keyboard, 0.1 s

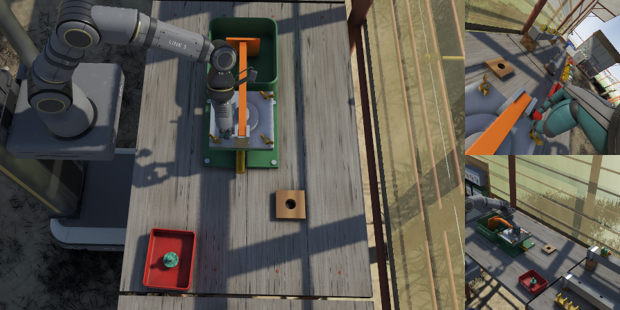R -17 1067 514, 2 100 0, -4 0 -100, 5, tips 13 26 104, 13 50 105, 6 38 53. Base. Camera 1224, 0 92 39, 100 0 0

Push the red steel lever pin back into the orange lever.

> d2 x5
